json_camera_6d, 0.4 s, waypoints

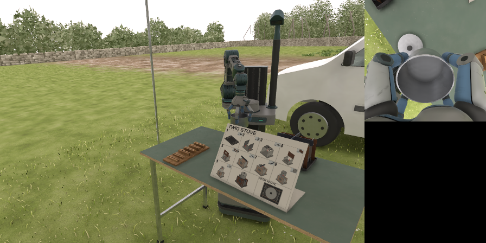R 386 -22 1592, 5 95 32, -89 -11 45, 112, tips 0 -65 157, 65 0 158, 0 65 158, -65 0 158. Base. Camera 1479, -5 -95 -32
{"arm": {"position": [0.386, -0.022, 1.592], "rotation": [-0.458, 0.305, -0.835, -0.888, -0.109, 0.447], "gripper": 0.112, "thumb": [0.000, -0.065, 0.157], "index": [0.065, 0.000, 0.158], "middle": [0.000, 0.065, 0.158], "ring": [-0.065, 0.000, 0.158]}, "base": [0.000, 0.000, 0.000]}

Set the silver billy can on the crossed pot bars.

{"arm": {"position": [0.496, -0.033, 1.467], "rotation": [-0.476, 0.301, -0.826, -0.878, -0.111, 0.465], "gripper": 0.097, "thumb": [0.000, -0.045, 0.156], "index": [0.034, 0.000, 0.154], "middle": [0.000, 0.032, 0.154], "ring": [-0.032, 0.000, 0.154]}, "base": [0.000, 0.000, 0.000]}
